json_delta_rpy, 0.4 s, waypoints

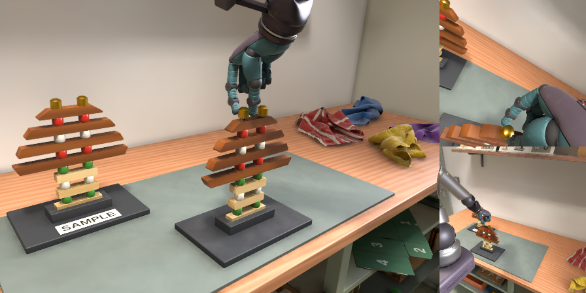R 467 107 249, 0 1 -100, 96 -26 -1, 0, tips 4 38 124, 26 57 125, 7 45 71, -10 41 63, -22 41 57. Base. Camera 29 537 394, 71 -62 -33, -64 -77 4

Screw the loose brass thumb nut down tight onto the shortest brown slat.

{"arm": {"position": {"x": 0.0, "y": 0.2, "z": -0.3}, "thumb": {"thumb_x": 10.9, "thumb_y": 4.0, "thumb_z": -1.9}, "index": {"index_x": -6.4, "index_y": -4.1, "index_z": -2.1}, "middle": {"middle_x": 0.0, "middle_y": -0.1, "middle_z": -0.9}, "ring": {"ring_x": -0.1, "ring_y": 0.0, "ring_z": -0.2}, "little": {"little_x": 0.5, "little_y": 0.1, "little_z": -0.4}}, "base": {"forward": 0.0, "left": 0.1, "turn_left": 0.0}}
